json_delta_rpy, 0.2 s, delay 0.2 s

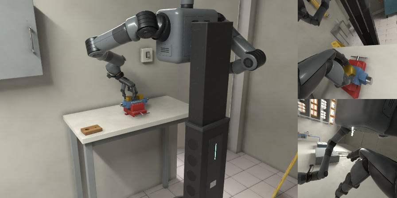R 277 -130 1229, 83 54 -12, -33 66 67, 96, tips 17 -13 122, 29 106 123, 6 107 125, -18 107 121. L 462 84 965, 0 0 -100, 74 67 0, 31, tips 17 -24 123, 26 -72 124, 6 -70 124, -13 -40 60. Base. Camera -834 924 1420, 76 -59 -29, -62 -79 -1

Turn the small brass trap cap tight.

{"left": {"rotation": {"roll": -0.1, "pitch": 0.0, "yaw": -6.6}, "grip": 0.17, "thumb": {"thumb_x": 0.0, "thumb_y": 0.9, "thumb_z": 0.1}}}
